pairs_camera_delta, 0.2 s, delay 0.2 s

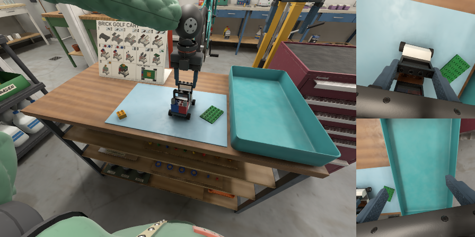R 377 -319 469, 0 69 72, 99 8 -8, 110. L 31 -147 552, 0 69 72, 96 20 -20, 63. Camera 416, 0 -69 -72

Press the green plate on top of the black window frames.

L: position x=+0 y=-10 z=-10 rotation rx=-0.1 ry=+0.0 rz=+0.0 grip=+10
